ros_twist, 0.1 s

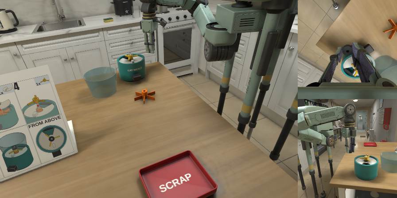R 536 -113 154, 0 -1 -100, 42 91 -1, 27. Base. Camera 536 840 481, 3 -83 -56, -100 1 -7

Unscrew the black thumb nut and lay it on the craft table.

twist: {linear: {x: -0.072, y: 0.006, z: -0.206}, angular: {x: 0.01, y: -0.02, z: -1.13}}
gripper: {position: 0.018}
cmd_vel: {linear: {x: 0.000, y: 0.000}, angular: {z: 0.00}}
